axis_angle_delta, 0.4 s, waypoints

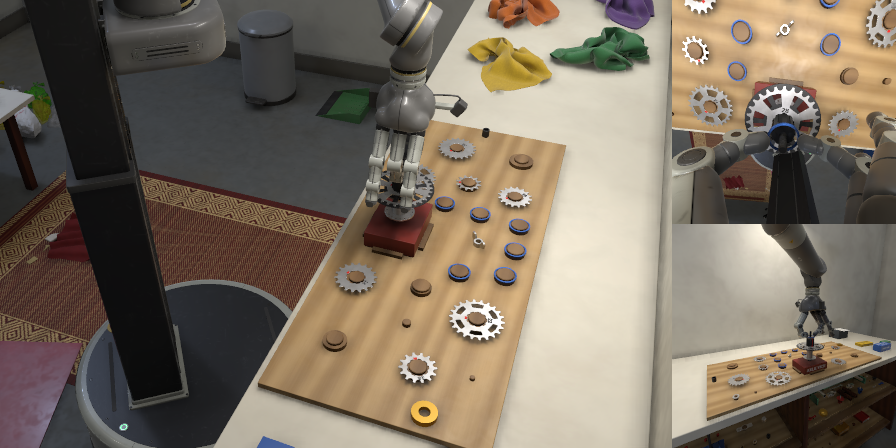R 435 -263 166, 0 0 -100, -55 -84 0, 32, tips 0 -29 158, 30 108 168, 0 26 161, -30 109 169. Base. Camera 22 -1268 924, 21 74 -64, 96 -28 -1

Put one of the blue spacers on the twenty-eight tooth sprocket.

position: 0.1 0.2 -0.5; rotation: -0.37 0.72 -0.59 0.9; gripper: 1.7; thumb: 0.0 0.3 -0.1; index: 0.0 0.0 0.0; middle: 0.0 -0.5 -0.2; ring: 0.0 0.1 0.0
base: 0.0 0.0 0.0
